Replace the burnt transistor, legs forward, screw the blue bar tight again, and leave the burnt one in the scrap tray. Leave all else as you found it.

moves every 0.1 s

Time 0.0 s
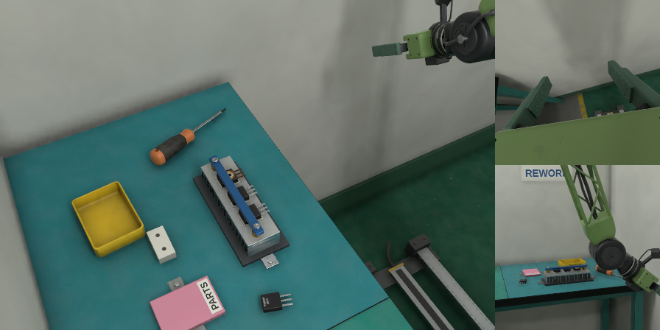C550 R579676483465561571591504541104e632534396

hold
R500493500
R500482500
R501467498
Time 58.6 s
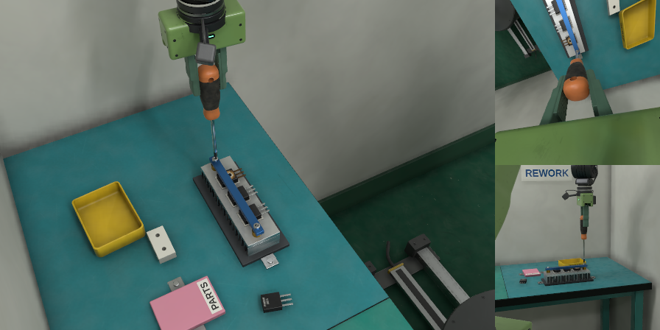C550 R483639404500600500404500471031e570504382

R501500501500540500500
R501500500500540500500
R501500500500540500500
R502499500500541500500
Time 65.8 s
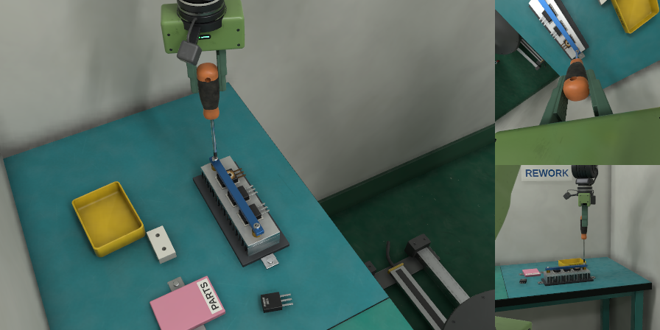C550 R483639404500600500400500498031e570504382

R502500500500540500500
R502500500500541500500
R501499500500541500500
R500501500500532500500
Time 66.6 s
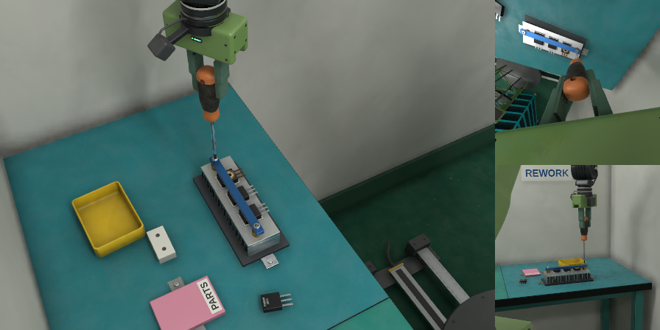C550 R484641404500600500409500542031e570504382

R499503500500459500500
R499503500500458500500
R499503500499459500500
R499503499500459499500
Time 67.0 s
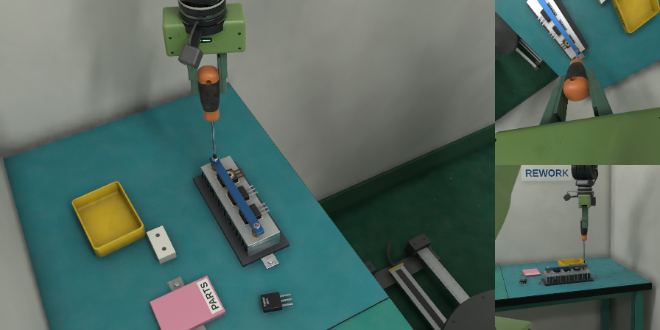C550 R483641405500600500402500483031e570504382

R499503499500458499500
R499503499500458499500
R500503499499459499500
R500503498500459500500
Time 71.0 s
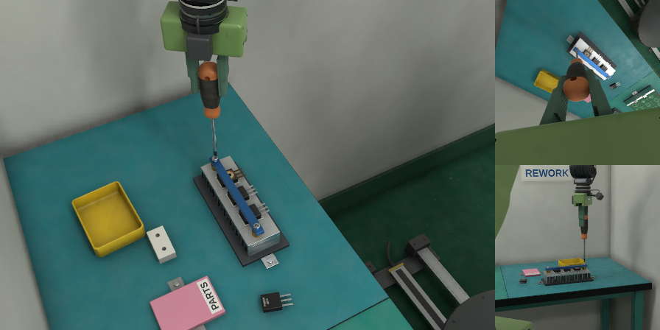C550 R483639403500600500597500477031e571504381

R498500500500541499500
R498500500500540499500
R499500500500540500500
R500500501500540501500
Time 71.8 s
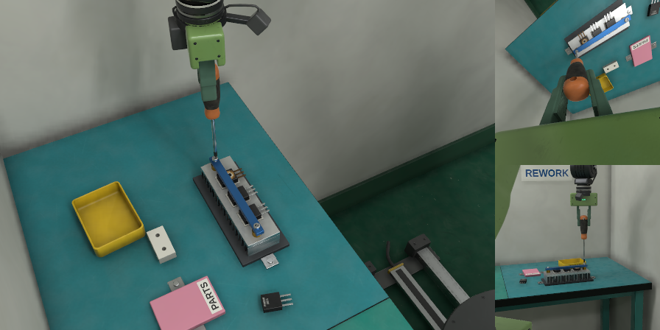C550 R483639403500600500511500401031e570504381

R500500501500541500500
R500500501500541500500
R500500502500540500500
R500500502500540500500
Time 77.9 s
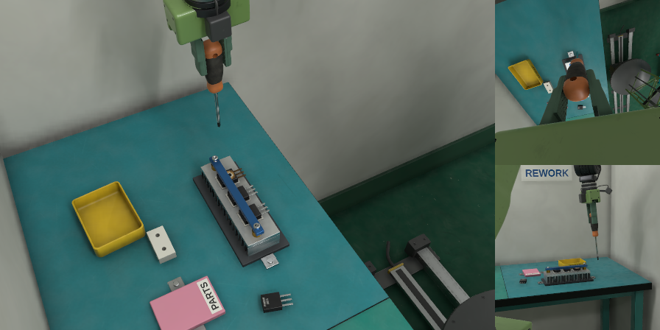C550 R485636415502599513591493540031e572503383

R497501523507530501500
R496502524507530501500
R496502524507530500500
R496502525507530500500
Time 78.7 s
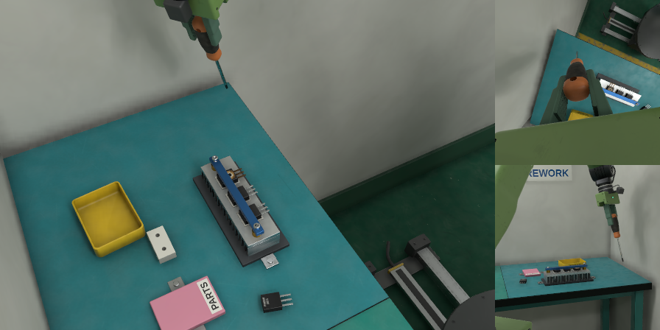C550 R481638437518595525587496450031e560513391

R495512520506523500500
R497520513503514500500
R499527509
R501530504
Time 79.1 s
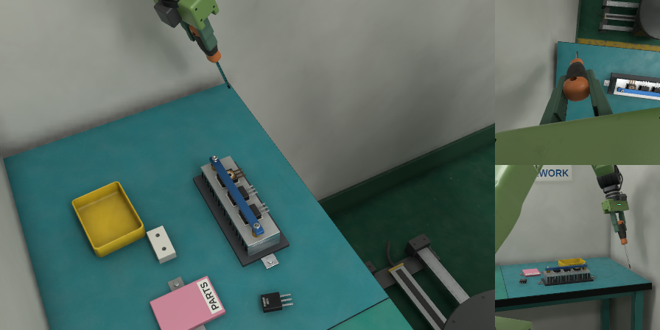C550 R479647443523594525574500432031e553520397

R500531501
R500527500
R499521498
R492516491499500502500
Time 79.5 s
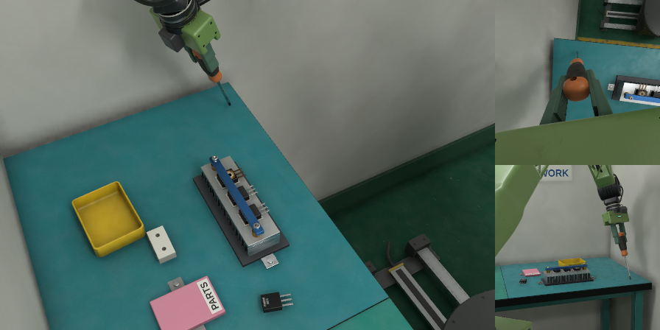C550 R479658443523594525574500432031e548525398

R485515483497500504500
R482516480496500504500
R481520479494500505500
R482522481493500505500
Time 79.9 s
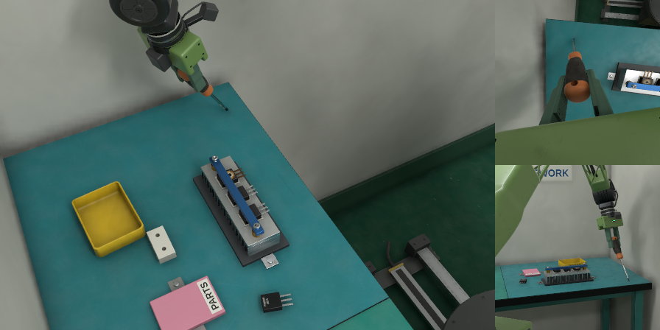C550 R472664435519596521574501432032e543528395

R484523483494500505500
R485525484494500505500
R486527485494500505500
R487528486494500505500
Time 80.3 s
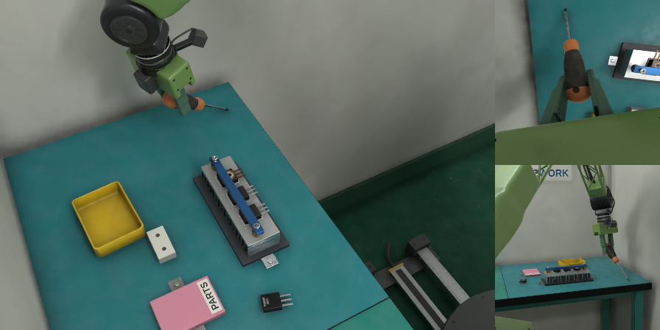C550 R465673428513598515574500432032e538533395

R488526487494500505500
R489526488494500505500
R490527489494500505500
R491528490495500505500
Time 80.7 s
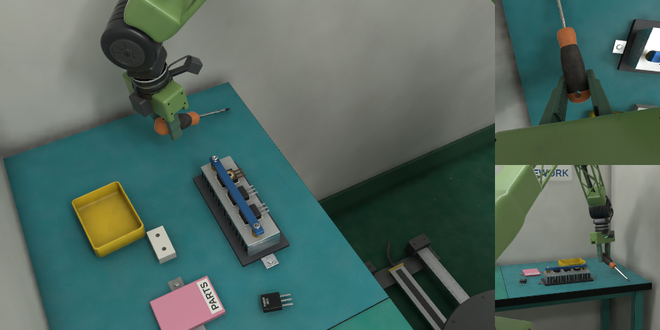C550 R460684423507599508574500433032e533539395

R492527491495500505500
R493525493495500505500
R494523494495500505500
R496514496496500504500
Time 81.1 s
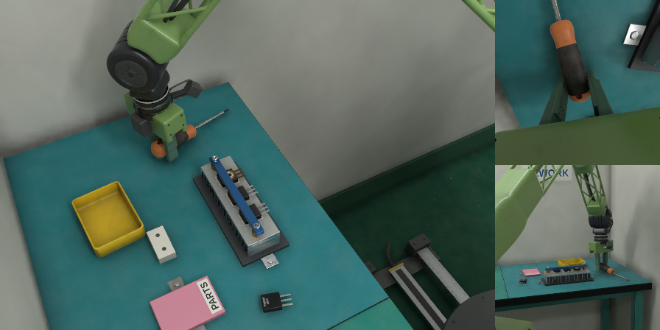C550 R457695419502600502574500433032e529545397

R499505498497500502510
hold
hold
hold
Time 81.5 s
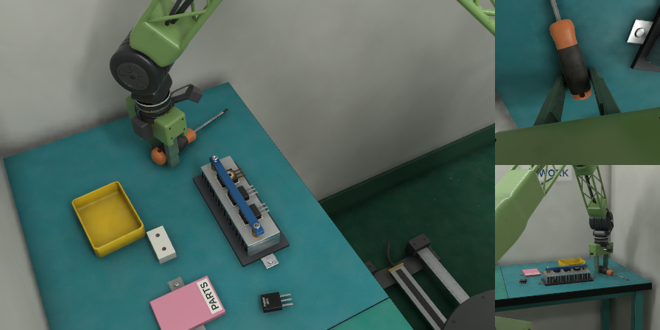C550 R457697419500600500574500433042e529545398

hold
hold
R500488500
R500475500
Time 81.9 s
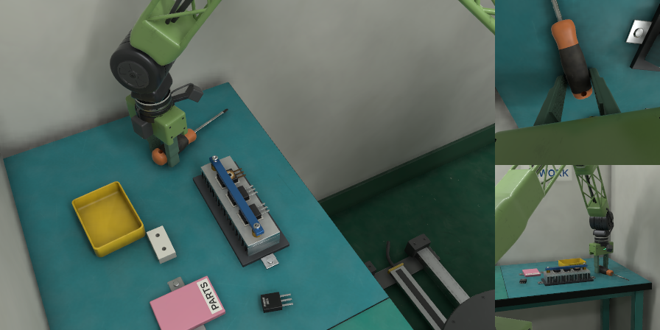C550 R457695419500600500574500433042e530544398

R500460500
R500453500501500500488
R505453498503497500500
R510460495506492499500
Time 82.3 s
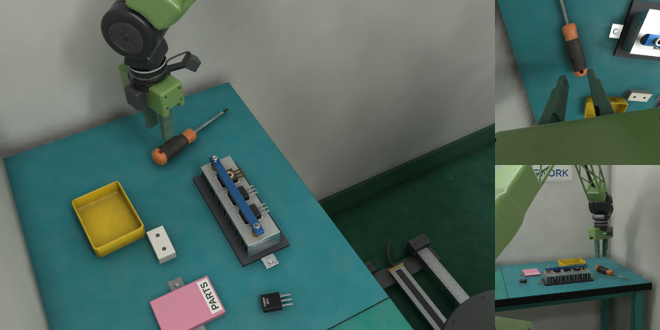C550 R458676419500600502575501434030e538533394

R513475494512485498500
R515487493517479497500
R516495492519476497500
R517497492519477497500
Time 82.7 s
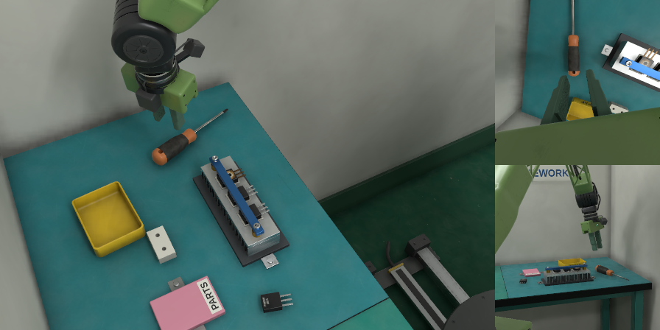C550 R464668416499597524591511459030e544525384

R517498492518479498500
R515498491516480498500
R516498491516481497500
R515499492516481497500
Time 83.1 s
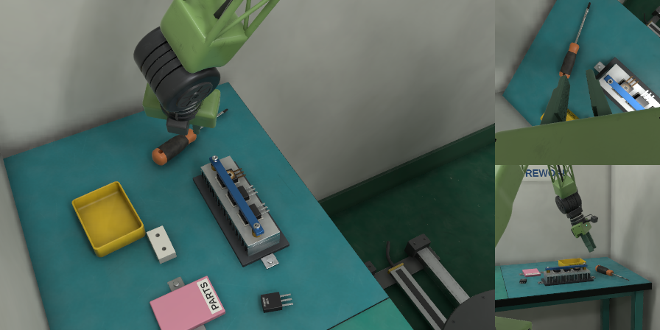C550 R471668412491588546599514492030e547520374

R514497491516481498500
R514497491515481498500
R514498490515481498500
R514499491516480498500
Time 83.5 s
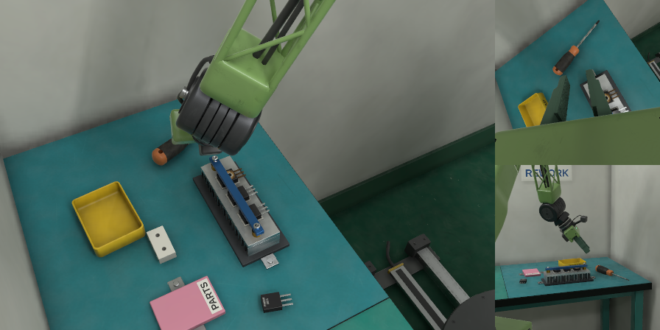C550 R478666408478576561597509523030e549518366

R513500490516480498500
R510508492513485498500
R507516494508491499500
R503520497
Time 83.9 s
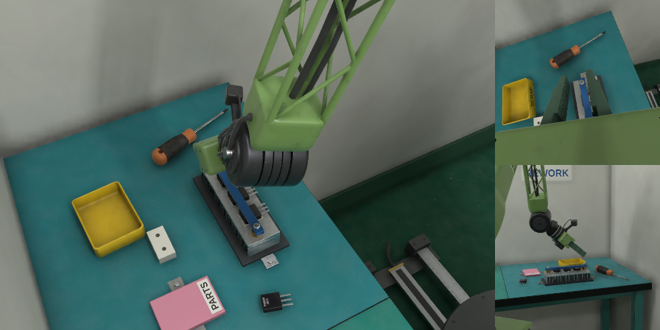C550 R482670405465565568589500546030e546521361

R502519499501499500500
R500513500
hold
hold
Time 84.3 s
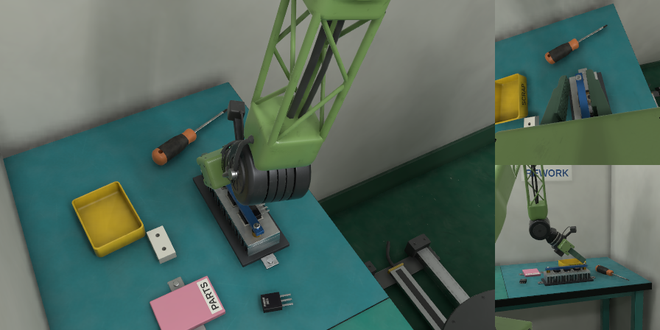C550 R483675404464564568589500547030e541525361

hold
R500506501
R500511501
R499514500
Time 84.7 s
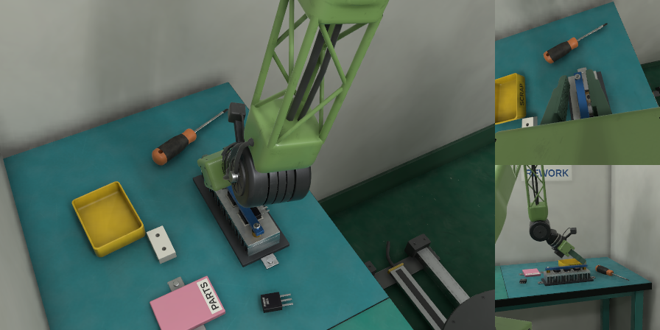C550 R483678405464564568589500546030e540527361

R500511500
R500506500
R500502500500500500470
hold
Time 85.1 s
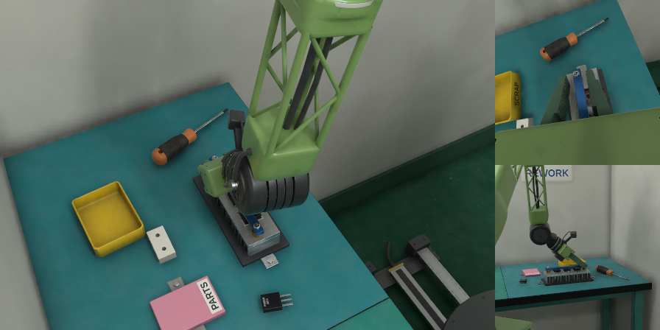C550 R483681405464564568589500546028e537529361

hold
hold
hold
hold
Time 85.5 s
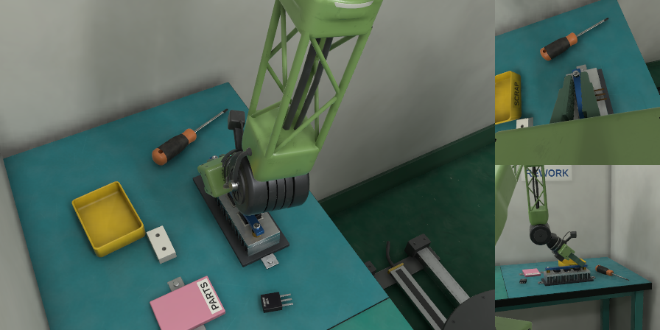C550 R483681405464564568589500546013e537529361

hold
hold
R500496500
R500493500
hold
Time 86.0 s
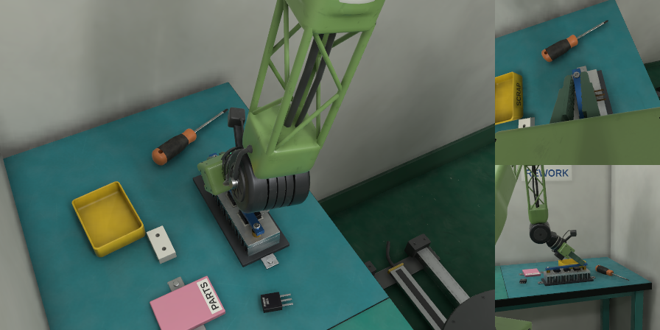C550 R483679405464564568589500547013e538528361

R499499499499499500500
R493499495499494500500
R486499491500489500500
R481500487500484499500
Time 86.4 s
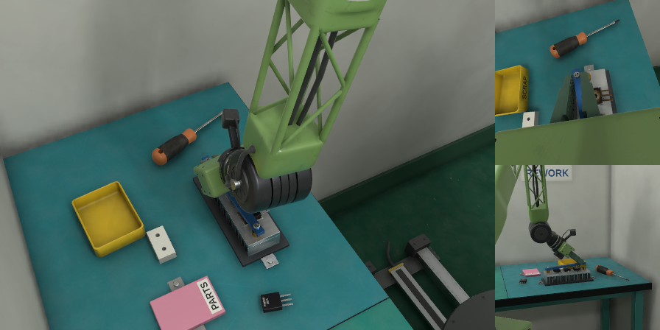C550 R478679402457564563583500556013e539527361

R479500485500481500500
R480499482500480501500
R481500481499481500500
R485501483499484500500
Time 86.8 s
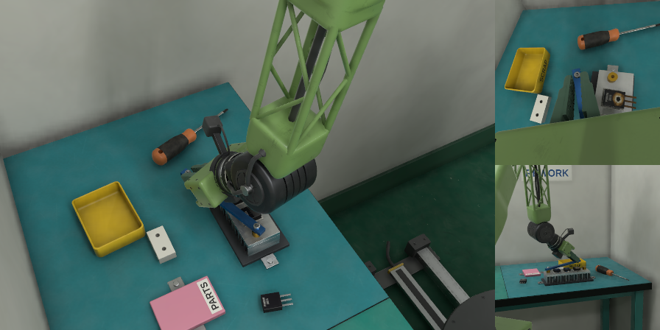C550 R470679394441564549564500577013e539527362

R489502487500487500500
R494504492500492500500
R498506497
R499504500
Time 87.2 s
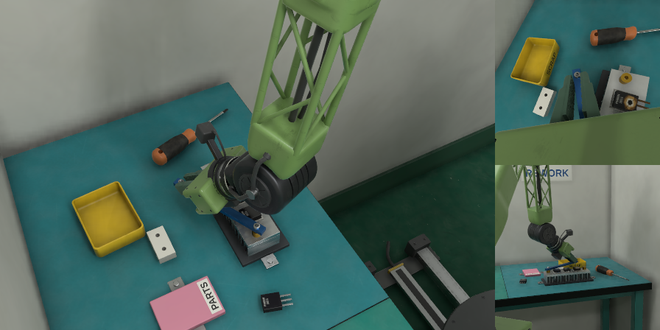C550 R468681391437565543556500583013e538528363

R500501501500500501517
R500500500
hold
hold
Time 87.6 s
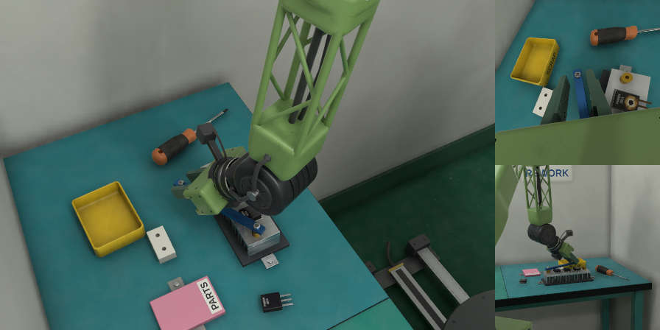C550 R468681391437564543556500583030e538528363

hold
hold
R500489500
R500476501500500500503
R504465502501500499500
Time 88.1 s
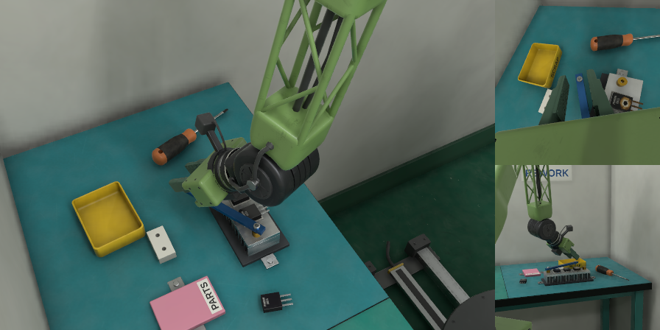C550 R468674392437564543556500583033e542525363

R506465503502499496500
R506476501503495490500
R505491501504492485500
R503499500504490484500
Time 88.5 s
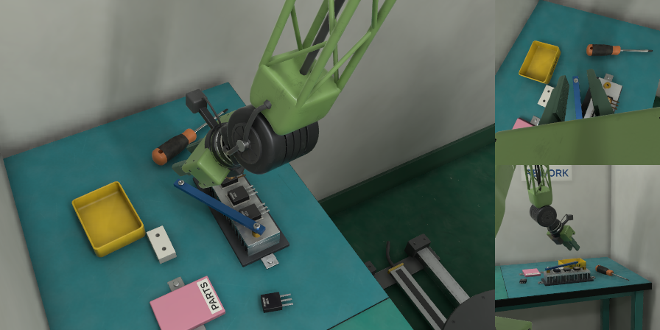C550 R470666392444572541548487587033e552515364

R503499500503489485500
R504500500501489486500
R504501501499488487500
R505500501498488489500
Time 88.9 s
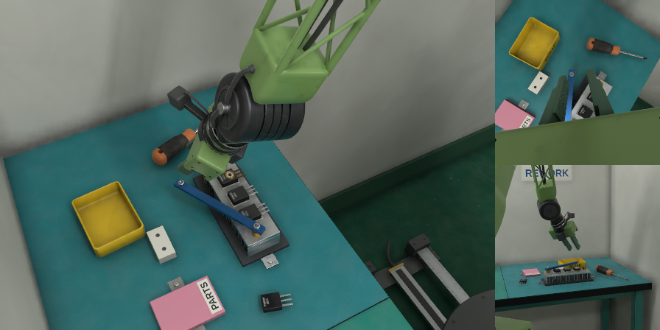C550 R472666392453582533528478593033e556512366

R505500500496488491500
R505501500495488492500
R508501502488490495500
R513502503478493497500
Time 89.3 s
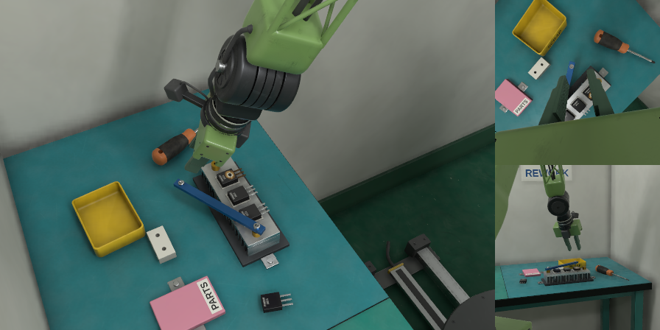C550 R475666392457589514511490599033e560510373

R515501504476493498500
R510500502482490501500
R507499500488489504500
R507499501492488505500
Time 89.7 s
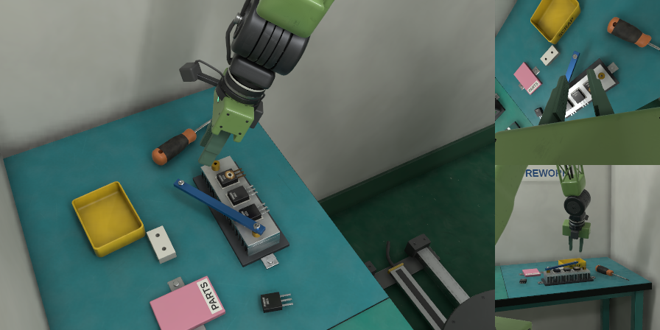C550 R479666393456589486496514599033e563510385

R507499501494486507500
R506499500496486509500
R506499500497486512500
R506500500499487514500
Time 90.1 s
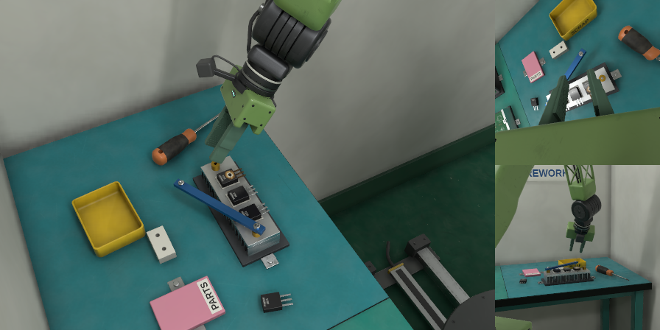C550 R482665393447580471473517595033e564511393

R505500502500488515500
R505501500502489516500
R504501501505490517500
R503501501503498513500
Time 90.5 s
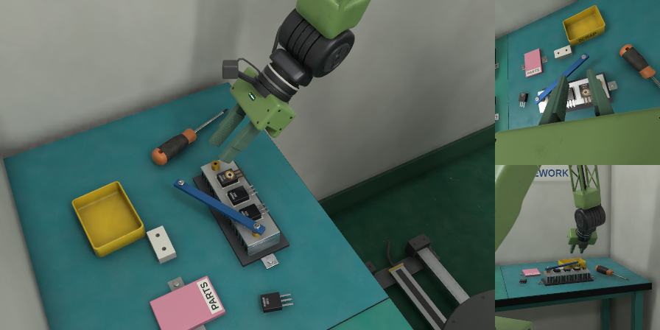C550 R484665394434567466457504590033e562514400

R502501502497511503500
R500502503491521495500
R500502503488526492500
R501503504487528491500
